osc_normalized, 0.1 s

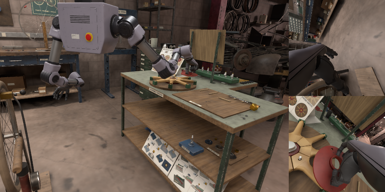R 559 -548 922, 1 -1 -100, 89 -46 2, 27, tips 14 18 109, 23 74 110, 5 45 63, -12 42 56, -28 39 51. L 188 446 668, -52 1 -85, -22 -97 12, 96, tips 15 12 123, 26 -105 124, 5 -106 125, -16 -106 122, -40 -102 103. Base. Camera -958 -661 1232, 90 29 -33, 32 -95 4

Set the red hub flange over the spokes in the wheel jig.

[0.037, 0.088, 0.000, -0.007, -0.002, 0.122, 0.77, 0.000, 0.000, 0.000, 0.000, 0.000, 0.000, 0.000, 0.000, 0.000, 0.000, 0.000, 0.000, 0.000, 0.000, 0.000, 0.000, 0.000, 0.000, 0.000, 0.000, 0.000, -1.00, 0.000, 0.000, 0.000, 0.000, 0.000, 0.000, 0.000, 0.000, 0.000, 0.000, 0.000, 0.000, 0.000, 0.000, 0.000, 0.000, 0.000, 0.000]
